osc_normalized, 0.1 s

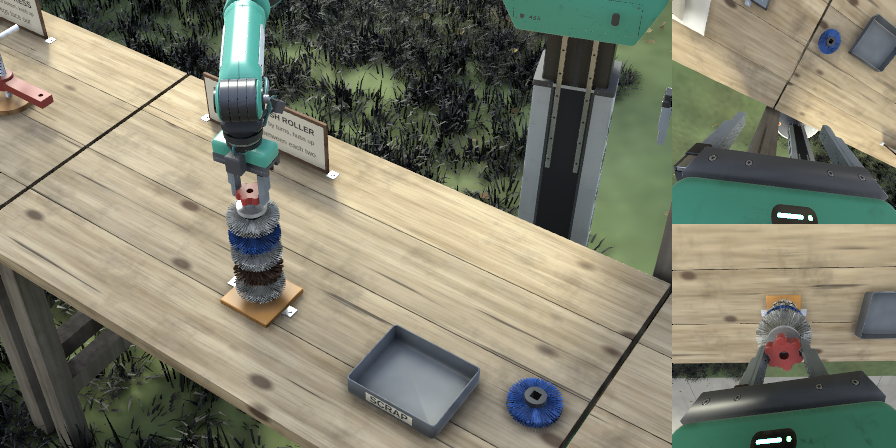R 582 -494 280, 0 0 -100, 14 99 0, 48. L 475 250 486, 0 0 -100, 0 -100 0, 110. Camera 1862 150 1518, -69 -26 -68, -32 95 -3

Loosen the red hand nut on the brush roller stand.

[0.000, 0.000, 0.000, 0.000, 0.000, 0.000, 0.31, 0.000, 0.000, 0.000, 0.000, 0.000, 0.000, -1.00]
